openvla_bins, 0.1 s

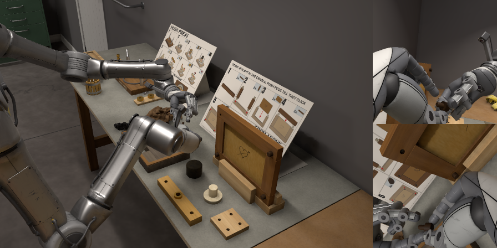R -11 14 1144, -24 -32 92, 78 50 38, 3, tips 16 36 134, 17 63 135, 7 48 70, -11 45 63. L -11 -11 1164, 2 87 -50, -74 35 57, 14, tips 15 -29 134, 16 -72 135, 7 -46 79, -11 -43 71. Base. Camera 791, 0 -85 -53

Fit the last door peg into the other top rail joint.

128 128 128 128 128 128 0 128 128 128 128 128 128 128 128 128 128 128 128 129 123 131 128 128 128 33 128 128 128 128 128 128 128 128 128 128 128 128 128 128 128
